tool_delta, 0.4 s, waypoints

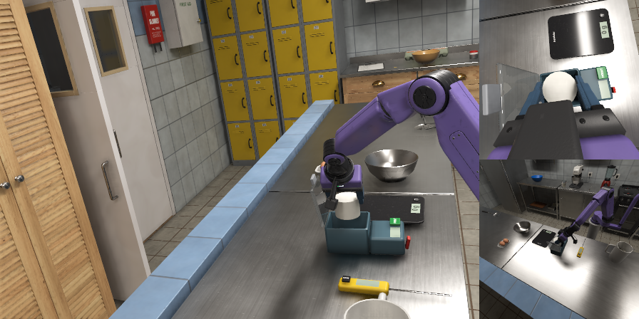R 203 494 1024, 19 80 56, 95 0 -31, 63. Camera 634, -5 32 95, 99 16 0

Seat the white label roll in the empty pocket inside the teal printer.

R481498523500501501490
